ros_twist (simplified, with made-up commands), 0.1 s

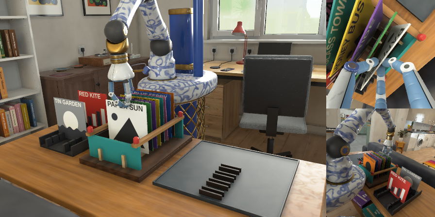R 549 149 223, -5 0 -100, 100 4 -5, 8, tips 0 -14 146, 9 6 146, -8 6 146. Base. Camera 1295 792 502, -80 -52 -30, -53 85 -4

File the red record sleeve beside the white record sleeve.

twist: {linear: {x: 0.001, y: 0.001, z: 0.015}, angular: {x: 0.00, y: 0.00, z: 0.00}}
gripper: {position: 0.015}
thumb: {thumb_x: 0.000, thumb_y: 0.000, thumb_z: 0.000}
index: {index_x: 0.000, index_y: 0.000, index_z: 0.000}
middle: {middle_x: 0.000, middle_y: 0.000, middle_z: 0.000}
cmd_vel: {linear: {x: 0.000, y: 0.000}, angular: {z: 0.00}}
